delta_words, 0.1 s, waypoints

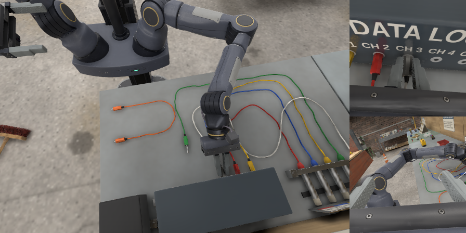R -350 300 383, 98 7 17, 15 22 -96, 110. L 144 580 63, 15 60 -79, -98 0 -19, 14. Camera 1495, -2 91 40, 100 2 0

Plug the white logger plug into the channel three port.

R right 0 tipaway 0 L away 3 tipaway 0 open 16
